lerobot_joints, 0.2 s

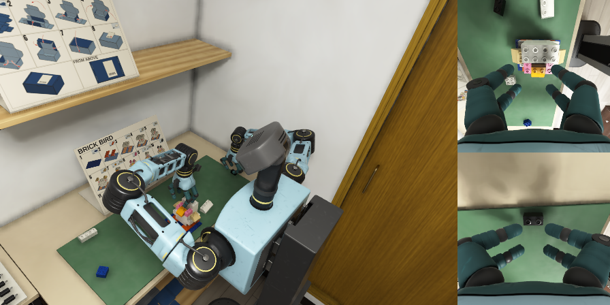R joints 100 81 -116 99 -91 74 19, 427 -441 37, 0 0 -100, -100 2 0, 28, tips 19 -22 109, 19 22 109, -19 22 109, -19 -22 109. L joints 109 10 -104 98 107 -76 85, 393 -45 150, 1 -2 -100, -100 -1 -1, 56, tips 18 34 131, 19 -38 131, -19 -29 131, -19 29 131. Torso joints 658. Base. Camera -180 582 1027, 43 -68 -59, -78 -61 14
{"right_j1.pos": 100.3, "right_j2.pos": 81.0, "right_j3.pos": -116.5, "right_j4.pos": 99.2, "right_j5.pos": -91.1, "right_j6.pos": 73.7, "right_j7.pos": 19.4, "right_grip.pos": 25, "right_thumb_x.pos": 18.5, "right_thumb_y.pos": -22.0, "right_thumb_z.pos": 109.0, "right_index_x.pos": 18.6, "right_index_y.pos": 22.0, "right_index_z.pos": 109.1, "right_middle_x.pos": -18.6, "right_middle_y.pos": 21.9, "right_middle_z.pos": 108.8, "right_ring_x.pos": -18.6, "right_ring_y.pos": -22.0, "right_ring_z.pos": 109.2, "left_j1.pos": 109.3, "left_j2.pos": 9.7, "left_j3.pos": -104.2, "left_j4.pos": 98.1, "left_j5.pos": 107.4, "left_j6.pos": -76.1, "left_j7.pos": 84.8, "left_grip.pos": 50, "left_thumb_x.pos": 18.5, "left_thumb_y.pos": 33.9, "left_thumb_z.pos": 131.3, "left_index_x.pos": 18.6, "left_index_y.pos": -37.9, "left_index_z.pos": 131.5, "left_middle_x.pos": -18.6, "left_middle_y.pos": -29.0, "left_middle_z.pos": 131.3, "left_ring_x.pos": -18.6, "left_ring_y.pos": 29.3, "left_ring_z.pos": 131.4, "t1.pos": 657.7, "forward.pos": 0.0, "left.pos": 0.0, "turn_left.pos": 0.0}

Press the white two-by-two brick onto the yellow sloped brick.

{"right_j1.pos": 100.2, "right_j2.pos": 80.9, "right_j3.pos": -116.5, "right_j4.pos": 99.2, "right_j5.pos": -91.1, "right_j6.pos": 73.6, "right_j7.pos": 19.4, "right_grip.pos": 25, "right_thumb_x.pos": 18.5, "right_thumb_y.pos": -21.9, "right_thumb_z.pos": 109.0, "right_index_x.pos": 18.6, "right_index_y.pos": 21.5, "right_index_z.pos": 108.9, "right_middle_x.pos": -18.6, "right_middle_y.pos": 21.3, "right_middle_z.pos": 108.1, "right_ring_x.pos": -18.6, "right_ring_y.pos": -22.1, "right_ring_z.pos": 109.3, "left_j1.pos": 108.3, "left_j2.pos": 15.8, "left_j3.pos": -106.4, "left_j4.pos": 97.7, "left_j5.pos": 106.2, "left_j6.pos": -76.4, "left_j7.pos": 79.2, "left_grip.pos": 40, "left_thumb_x.pos": 18.5, "left_thumb_y.pos": 28.9, "left_thumb_z.pos": 131.3, "left_index_x.pos": 18.6, "left_index_y.pos": -32.9, "left_index_z.pos": 131.5, "left_middle_x.pos": -18.6, "left_middle_y.pos": -28.6, "left_middle_z.pos": 131.4, "left_ring_x.pos": -18.6, "left_ring_y.pos": 28.9, "left_ring_z.pos": 131.5, "t1.pos": 658.0, "forward.pos": 0.0, "left.pos": 0.1, "turn_left.pos": 0.0}
